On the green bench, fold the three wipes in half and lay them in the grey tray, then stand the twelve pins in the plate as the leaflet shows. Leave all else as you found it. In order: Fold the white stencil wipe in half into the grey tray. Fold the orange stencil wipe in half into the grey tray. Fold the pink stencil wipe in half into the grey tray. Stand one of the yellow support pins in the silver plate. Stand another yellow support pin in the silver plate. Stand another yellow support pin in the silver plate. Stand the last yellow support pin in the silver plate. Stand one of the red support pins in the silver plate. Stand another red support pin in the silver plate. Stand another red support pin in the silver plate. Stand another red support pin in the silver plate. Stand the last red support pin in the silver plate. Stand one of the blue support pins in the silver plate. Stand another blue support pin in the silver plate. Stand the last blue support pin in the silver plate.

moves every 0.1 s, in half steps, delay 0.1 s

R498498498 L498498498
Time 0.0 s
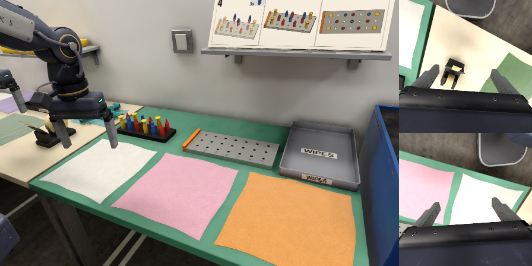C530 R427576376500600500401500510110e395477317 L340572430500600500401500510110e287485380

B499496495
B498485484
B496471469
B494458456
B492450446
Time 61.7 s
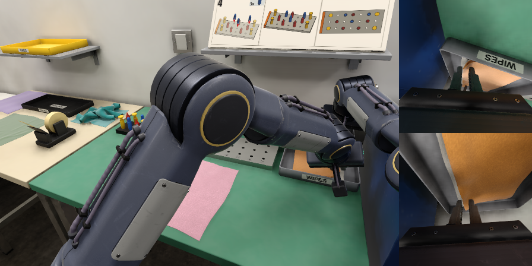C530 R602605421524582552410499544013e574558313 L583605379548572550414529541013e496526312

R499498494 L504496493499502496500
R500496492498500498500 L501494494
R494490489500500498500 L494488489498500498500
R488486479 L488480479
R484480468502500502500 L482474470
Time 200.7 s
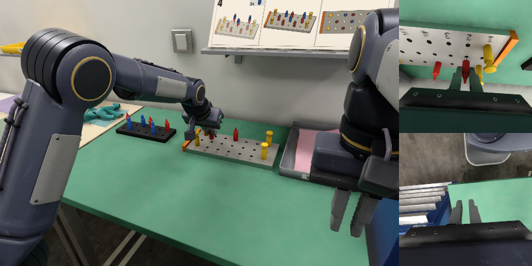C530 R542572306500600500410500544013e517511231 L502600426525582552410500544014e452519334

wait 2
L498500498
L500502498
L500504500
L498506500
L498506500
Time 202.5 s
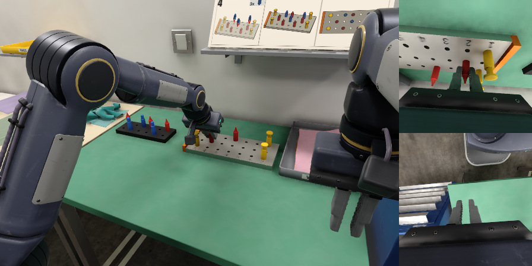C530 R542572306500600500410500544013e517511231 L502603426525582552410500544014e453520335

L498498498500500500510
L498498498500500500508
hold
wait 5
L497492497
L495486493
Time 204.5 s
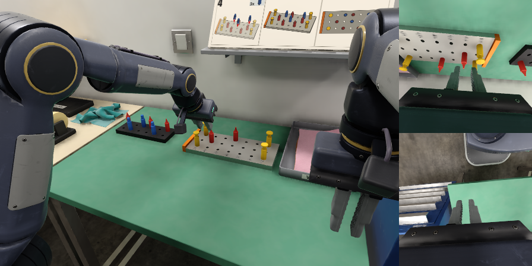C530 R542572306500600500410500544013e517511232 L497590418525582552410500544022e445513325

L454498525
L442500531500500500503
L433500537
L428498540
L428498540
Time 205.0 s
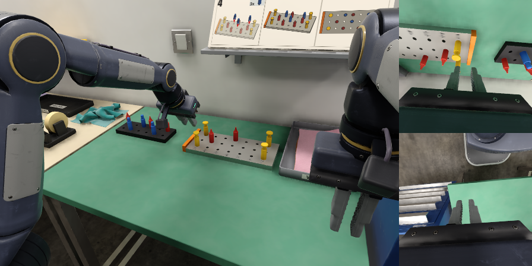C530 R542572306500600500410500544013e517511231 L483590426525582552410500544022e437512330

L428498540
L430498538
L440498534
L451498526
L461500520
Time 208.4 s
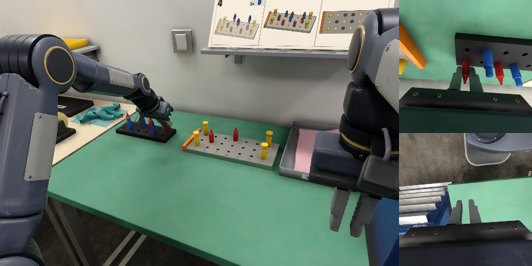C530 R542572306500600500410500544013e517511231 L463603450525582551410500544014e430521351

L498482498
L498476500
L498472500
L500468498
L503462497
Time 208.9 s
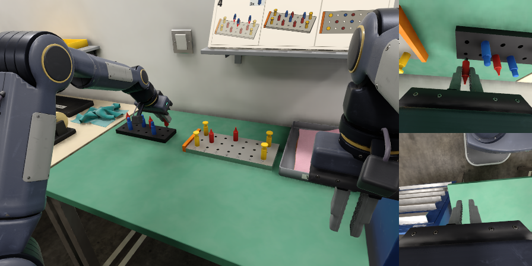C530 R542572306500600500410500544013e517511231 L463597450525582552410500544014e430519349

L503458495
L505456495
L507466495
L507476495
L512486492
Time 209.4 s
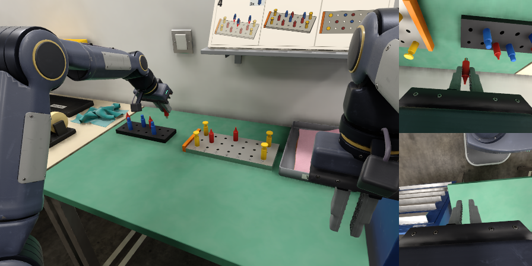C530 R542572306500600500410500544013e517511231 L464587449525582552410500544014e430517346

L519494488
L529500482
L540500478
L549498474
L556498467
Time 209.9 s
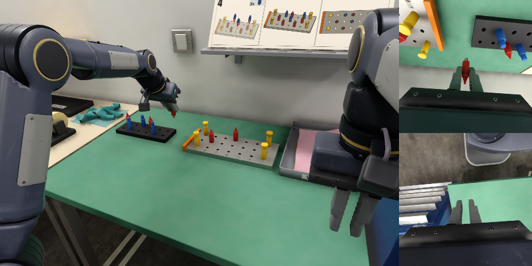C530 R542572306500600500410500544013e517511231 L472586445525582552410500544014e433516344

L563498462
L568498461
L572500460
L575498457e549506472
L575498457
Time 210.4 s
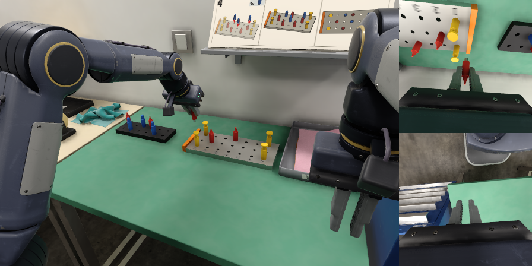C530 R542572306500600500410500544013e517511231 L491586435525582552410500544014e442516337

L581498456
L579498458
L577498457
L572498458
L568500461500500498500
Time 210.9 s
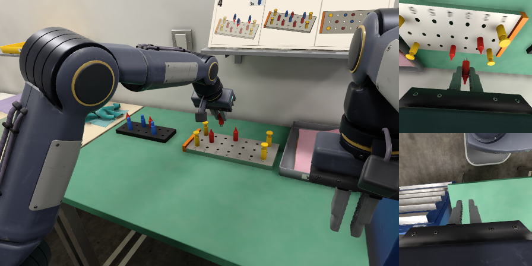C530 R542572306500600500410500544013e517511231 L512586423524582552410499544014e455519330

L563500464
L556498467
L549498470
L542498474
L530498482
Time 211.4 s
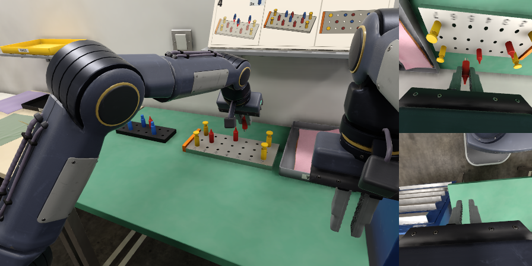C530 R542572306500600500410500544013e517511231 L529586414525582552410500543014e464523324

L521500488
L512508490
L508514493
L505524495
L503532497
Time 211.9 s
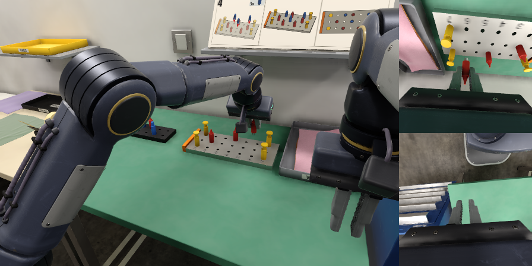C530 R542572306500600500410500544013e517511231 L534589411525582552410500543014e467526323

L500534498
L500532498
L498526498
L497522497
L498518500
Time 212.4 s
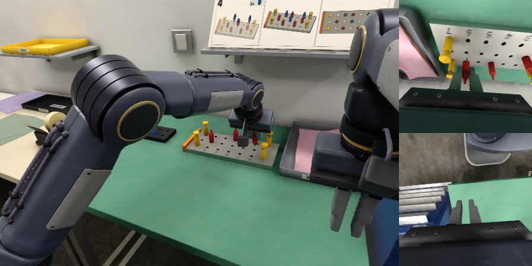C530 R542572306500600500410500544013e517511231 L535598411525582552410500544014e470528323

L498510500
L498504500
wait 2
L496498499
hold
L496500499
L497502497
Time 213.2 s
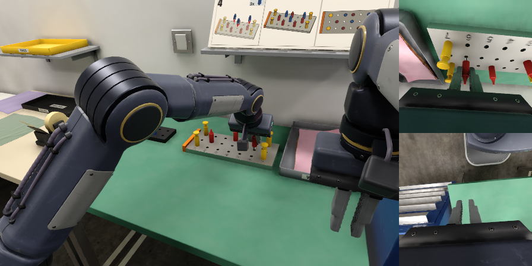C530 R542572306500600500410500544013e517511231 L535600411525582552410500544014e471529324

L497504497
L498504500
L498506500
L498506500
hold
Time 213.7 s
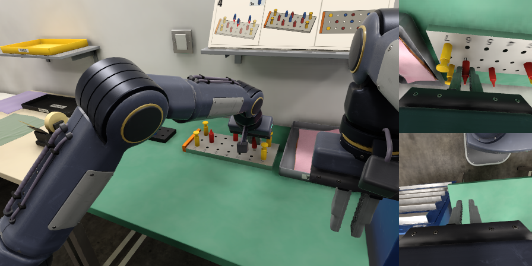C530 R542572306500600500410500544013e517511231 L535602410525582552410500544014e471529324

L498502500
hold
hold
hold
L496500499
L496504499e507506495
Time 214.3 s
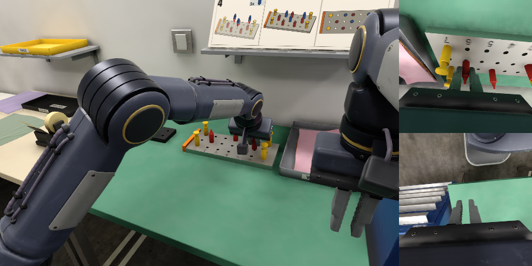C530 R542572306500600500410500544013e517511231 L535603411525582552410500544014e471529324

L496506499e509506496
L498506500e506504499
Le504502501
L496502499
hold
hold
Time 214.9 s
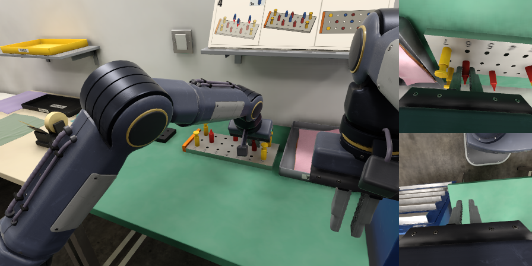C530 R542572306500600500410500544013e517511231 L535604410525582552410500544014e472530323

L496500499
L496498499500500502510
L496498499500500502508
hold
L498498500
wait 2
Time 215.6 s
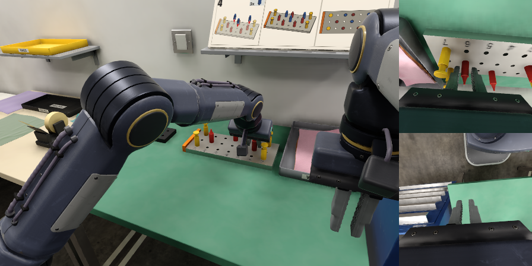C530 R542572306500600500410500544013e517511231 L534604411525582552410499544022e473530323

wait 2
L497492495
L496486491
L493480486
L489476483
L488468481
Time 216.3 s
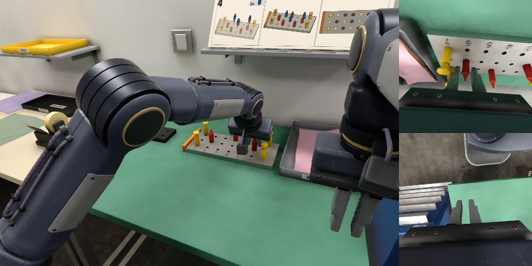C530 R542572306500600500410500544013e517511231 L534601409525582552410499544022e471528321

L488464479
L489464477
L487464477
L485470484
L479478491
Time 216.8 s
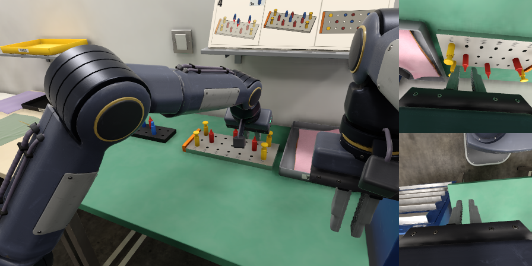C530 R542572306500600500410500544013e517511231 L531592403525582552410499544022e467523316

L473490502
L466494513
L459498520
L450498524
L441500528
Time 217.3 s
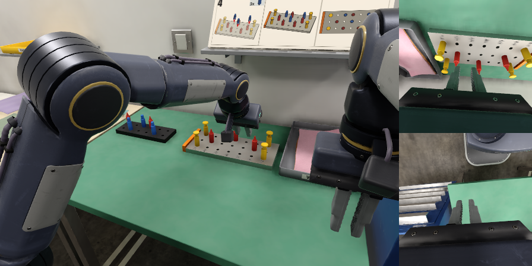C530 R542572306500600500410500544013e517511232 L524589405525582552410499544022e461519317

L434498533500500498503
L429498534
L425498537
L420498538
L418498540
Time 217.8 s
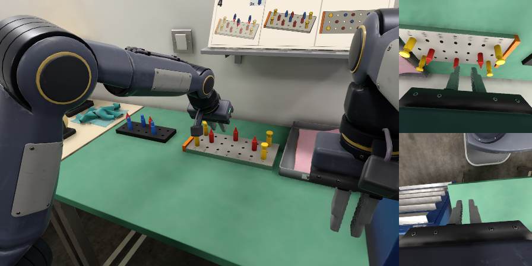C530 R542572306500600500410500544013e517511231 L506590414525582552410500544024e450514323

L415498543
L415498543
L413500543
L413498543
L415498541e462502525
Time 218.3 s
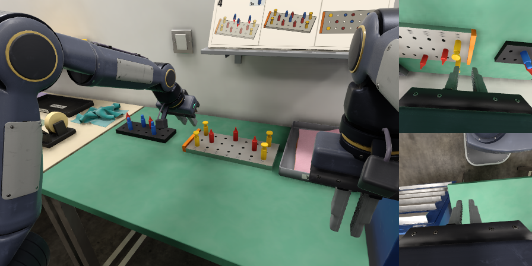C530 R542572306500600500410500544013e517511231 L483590427525582552410500544025e436512331

L415498541e464504523
L422498539e462504525
L423498537500498500500e462504527
L429498534
L434498533
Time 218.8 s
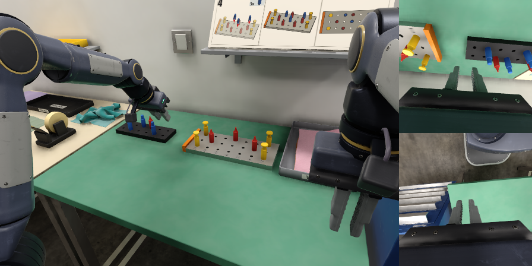C530 R542572306500600500410500544013e517511231 L461590438525582552410500544025e425512338

L443498527
L450498524
L457498519
L466500517
L478506516
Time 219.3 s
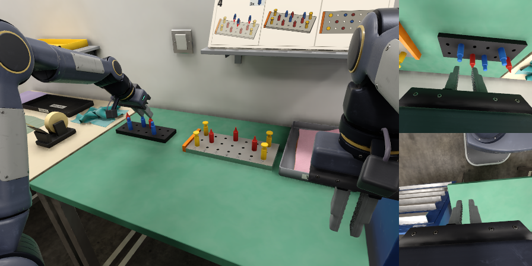C530 R542572306500600500410500544013e517511231 L446590446525582552410500543025e418514343

L488512516
L498522518
L506528518
L510532519
L510532521
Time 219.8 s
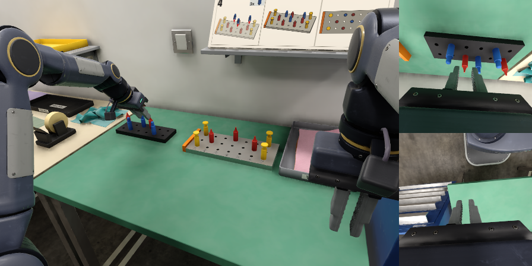C530 R542572306500600500410500544013e517511231 L443594451525582552410500543025e418517349

L510530519
L507528516
L506522511
L506518511
L505510507
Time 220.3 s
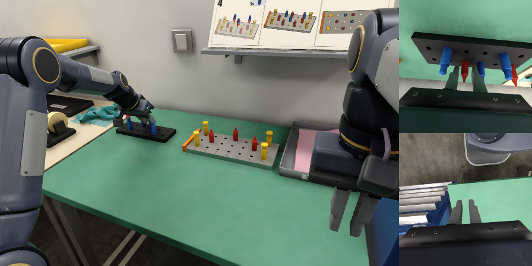C530 R542572306500600500410500544013e517511231 L446603456525582552410500543025e421522355

L502504502
L500502500
hold
hold
hold
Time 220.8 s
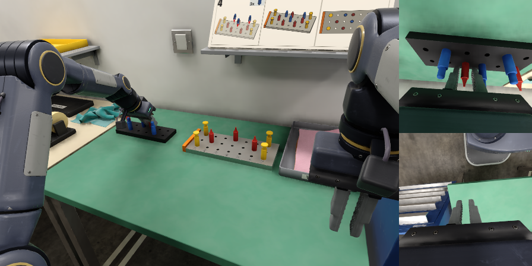C530 R542572306500600500410500544013e517511231 L447605458525582552410500543025e422523357

L498498498500500500495
L500498498
hold
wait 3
L498498498500500500480
hold
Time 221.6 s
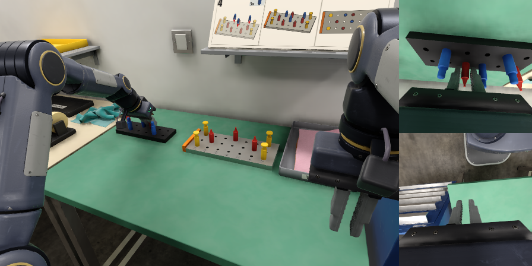C530 R542572306500600500410500544013e517511231 L447605458525582552410500543015e422523357

hold
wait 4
L500494500
L498492500
L498490498
L498486498
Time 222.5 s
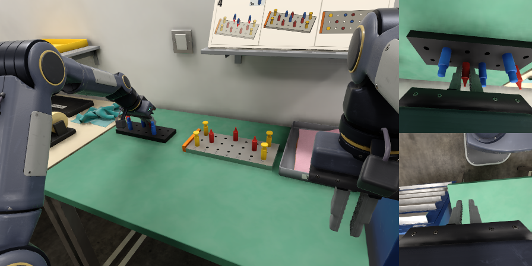C530 R542572306500600500410500544013e517511231 L447604458525582552410500543014e422523357

L498480500
L498476500
L500472498
L503466497
L503462497
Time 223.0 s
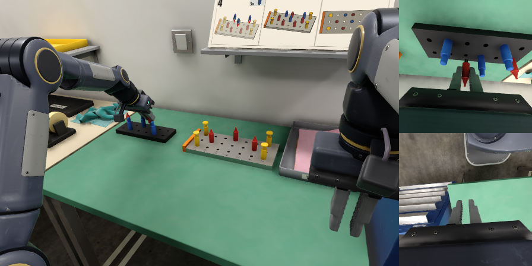C530 R542572306500600500410500544013e517511231 L447598458525582552410500543014e422522355

L503458497
L503458495
L505466495
L508474493
L512486490e512496490
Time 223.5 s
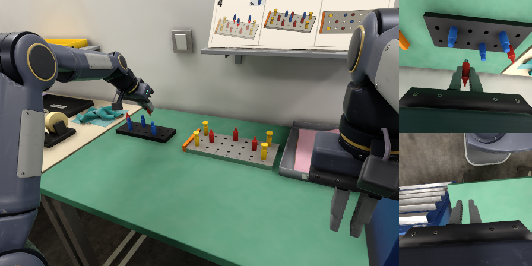C530 R542572306500600500410500544013e517511231 L448588457525582552410500543014e422520352

L517496487
L529500480
L534498475
L544498466
L553498464
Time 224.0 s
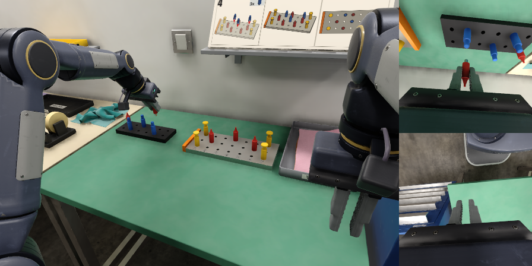C530 R542572306500600500410500544013e517511231 L455587452525582552410500543014e425518348

L560498460
L563498456
L568498451
L572500450
L574500448
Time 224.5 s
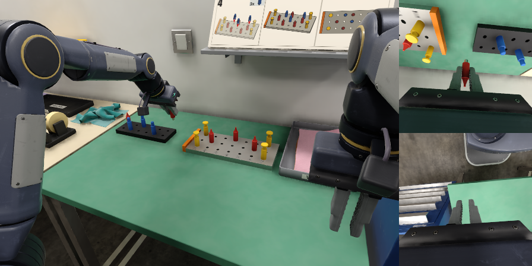C530 R542572306500600500410500544013e517511231 L473587440525582552410500543014e431515341

L574498448
L577498447e547500463
L577500445e551502464
L577500447
L570498452
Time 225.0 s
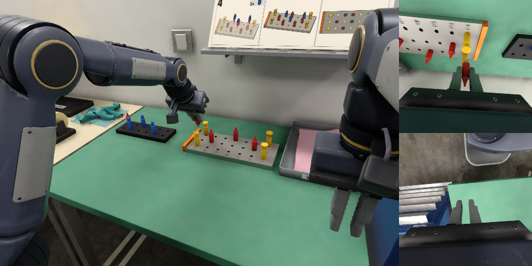C530 R542572306500600500410500544013e517511231 L494587426525582552410500543014e443514331

L570498452
L565498455
L560498460
L553498462
L546498467
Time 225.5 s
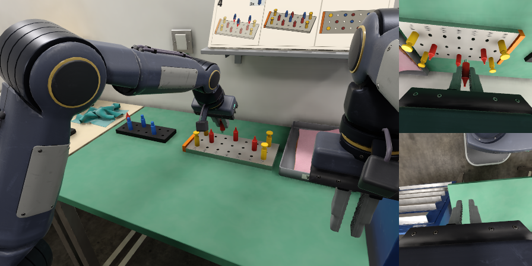C530 R542572306500600500410500544013e517511231 L512587414525582552410500543014e454516322

L538498473
L527500479
L518500483
L512506490
L508514493
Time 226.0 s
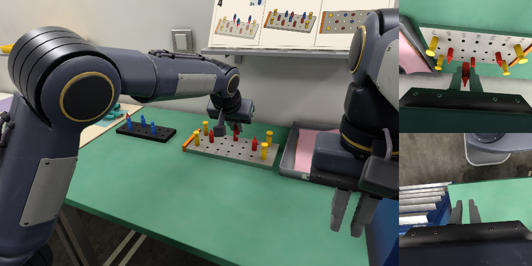C530 R542572306500600500410500544013e517511231 L521588407525582552410500543014e459518318

L505526495
L503534495
L501534496
L498530498
L498526500
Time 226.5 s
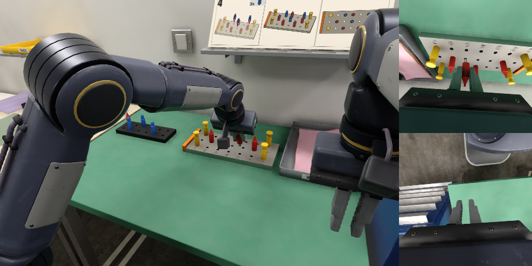C530 R542572306500600500410500544013e517511231 L523596406525582552410500543014e462520318

L498524500
L498518500
L497512497
hold
hold
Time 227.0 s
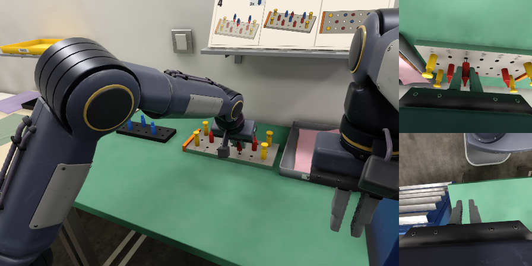C530 R542572306500600500410500544013e517511231 L523601406525582552410500543014e464522319

L498498500
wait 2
L498500500
L500502500
L500504500
L498504500
L496506499
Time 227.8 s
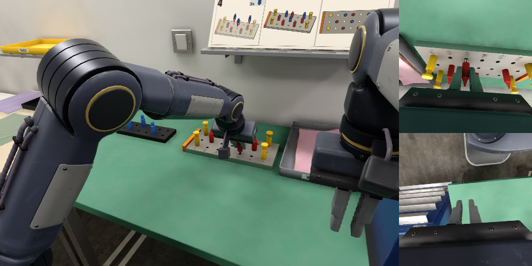C530 R542572306500600500410500544013e517511231 L523602407525582552410500543014e464522319

L496506499
L498504500
L498500500
L498500500
hold
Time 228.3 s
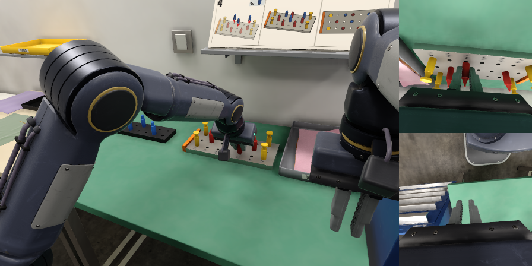C530 R542572306500600500410500544013e517511232 L523603406525582552410500543014e465522320

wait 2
L498500500
L498504500
L498506500
L498506500
hold
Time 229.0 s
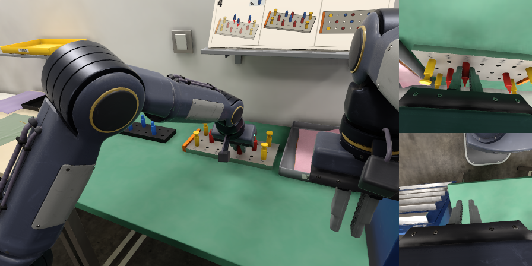C530 R542572306500600500410500544013e517511232 L523605406525582552410500543014e465523320

hold
L498500500
L498498500500500500510
hold
hold
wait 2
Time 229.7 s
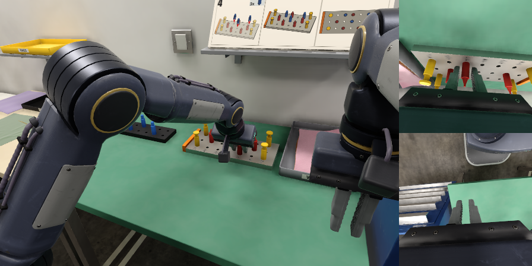C530 R542572306500600500410500544013e517511232 L523605407525582552410500543024e465523320

hold
L497492495
L494486490
L491478486
L489472483
L488466479
L487462475
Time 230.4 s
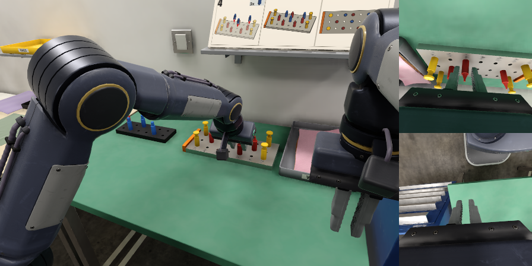C530 R542572306500600500410500544013e517511231 L521601404525582552410500543024e463520317

L487462475e484486472
L487462477
L483468484
L481478494
L474488505
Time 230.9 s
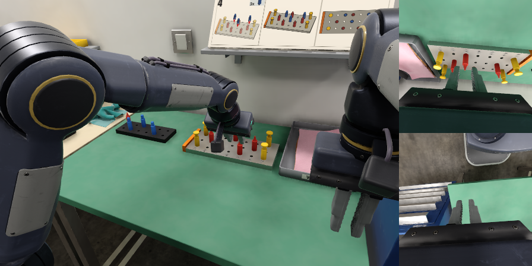C530 R542572306500600500410500544013e517511232 L518591398525582552410500543024e457516311

L468494514
L461498520
L456500525
L448500532
L441498534
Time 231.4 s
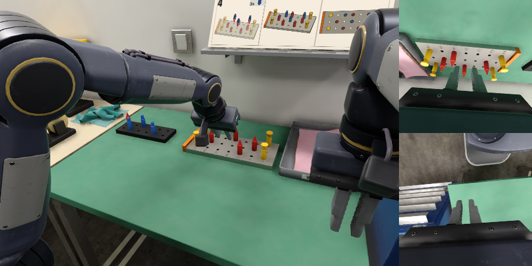C530 R542572306500600500410500544013e517511232 L509589402525582552410500543024e451513313

L435498537
L430498538
L427498544
L422498547
L421500546
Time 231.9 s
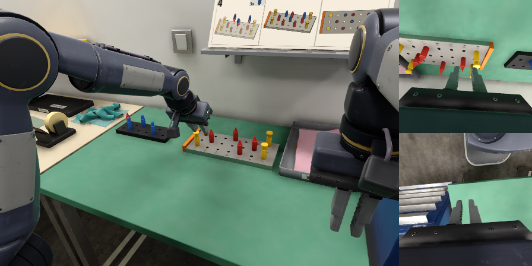C530 R542572306500600500410500544013e517511232 L492589414525582552410500543024e440510322

L419498546
L414498549
L416498549
L416498549e465504529
L414498549
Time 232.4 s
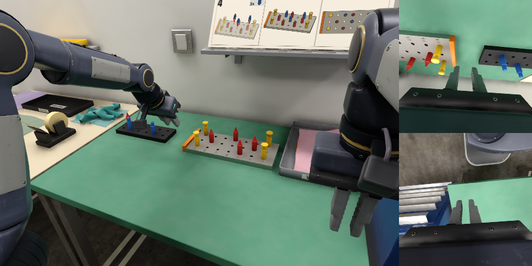C530 R542572306500600500410500544013e517511232 L469590427525582552410500543024e427510331

L416498549
L418498548
L421496546
L423498545
L427498544
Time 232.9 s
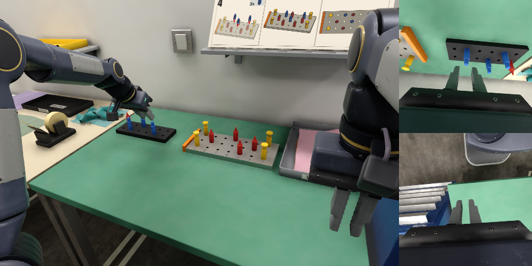C530 R542572306500600500410500544013e517511231 L447590441525582552410500543024e418513340

L430498540
L437498538
L439498536
L447500529
L454498525
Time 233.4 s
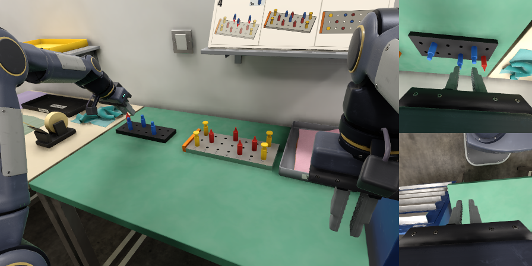C530 R542572306500600500410500544013e517511231 L428589453525582552410500543024e412517348

L460498522
L469500520
L480506516
L488512516
L501520516
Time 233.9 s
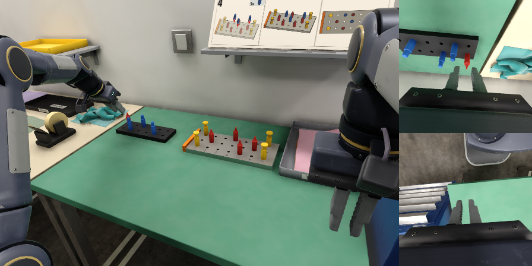C530 R542572306500600500410500544013e517511231 L418590460525582551410500543024e409521354

L506528518
L510532521
L510532519
L508530518e515520524
L509526516
